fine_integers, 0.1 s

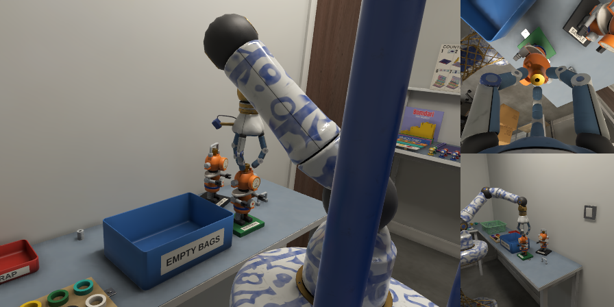R 521 -62 1004, 0 -1 -100, 64 -77 1, 35, tips 0 -26 146, 22 12 146, -22 13 146. Base. Camera -282 422 1305, 85 -45 -28, -46 -89 6
52090,-6242,100362,29480,10574,-109,3504,0,-2585,14624,2224,1237,14629,-2164,1304,14614,0,0,0

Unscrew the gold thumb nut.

52115,-6275,100343,31202,3008,-2,3509,0,-2662,14601,2221,1215,14629,-2188,1324,14606,-2,-1,0
